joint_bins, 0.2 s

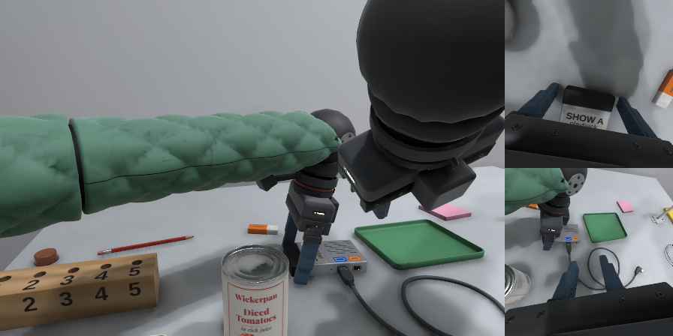R joints 119 19 -119 134 -103 101 -60, 571 -72 981, 52 -51 -68, -29 -86 43, 36. L joints 79 19 -89 97 72 -98 148, 750 -55 814, 7 19 -98, 94 -33 0, 97. Torso joints 601. Camera 346 196 1101, 89 -38 -26, -40 -92 -1

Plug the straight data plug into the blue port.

128 128 128 128 128 128 128 83 132 128 128 129 132 127 129 225 129
